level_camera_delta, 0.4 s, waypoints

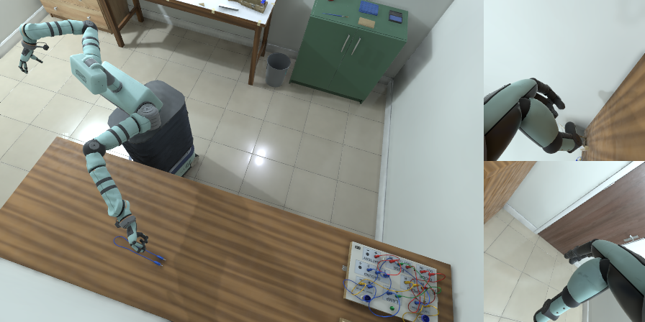R -1095 1197 1180, -11 99 10, -58 1 -81, 81, tips 13 -10 103, 18 89 104, 3 90 105. L -314 1211 208, 71 62 -33, -10 55 83, 14, tips 14 -21 90, 14 -58 92, 6 -36 62. Base. Camera 1384, 6 89 46, 100 -7 0

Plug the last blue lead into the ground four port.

R500500500500500500500 L483541479535532492501t500501500i500499500m500500500 B500500500
